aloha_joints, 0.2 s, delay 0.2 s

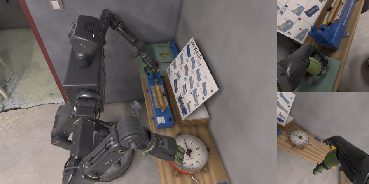R joints -10 99 63 93 97 -105 12, 342 -477 429, 0 0 -100, 100 0 0, 96, tips 15 -12 123, 21 106 124, 4 106 125, -13 107 122, -28 104 102. L joints 101 82 -125 123 69 -32 12, 390 290 21, 0 0 -100, -82 58 0, 20, tips 15 -22 124, 15 -71 125, 6 -43 74, -10 -40 65, -21 -39 60. Torso joints 425. Base. Camera 233 -730 1095, 5 62 -79, 100 -5 3
[1.760, 1.439, -2.189, 2.142, 1.212, -0.556, 0.215, 0.21, 0.015, -0.022, 0.124, 0.015, -0.071, 0.125, 0.006, -0.043, 0.074, -0.010, -0.040, 0.065, -0.021, -0.039, 0.060, -0.171, 1.732, 1.096, 1.625, 1.699, -1.835, 0.201, 1.00, 0.015, -0.012, 0.123, 0.021, 0.106, 0.124, 0.004, 0.106, 0.125, -0.013, 0.107, 0.122, -0.028, 0.104, 0.102, 0.425, 0.000, 0.000, 0.000]

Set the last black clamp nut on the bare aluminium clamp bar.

[1.746, 1.433, -2.192, 2.137, 1.190, -0.544, 0.235, 0.16, 0.015, -0.027, 0.124, 0.015, -0.066, 0.125, 0.006, -0.043, 0.074, -0.010, -0.041, 0.066, -0.021, -0.039, 0.059, -0.170, 1.731, 1.096, 1.625, 1.699, -1.835, 0.201, 1.00, 0.015, -0.012, 0.123, 0.021, 0.106, 0.124, 0.004, 0.106, 0.125, -0.013, 0.107, 0.122, -0.028, 0.104, 0.102, 0.425, 0.000, 0.000, 0.001]
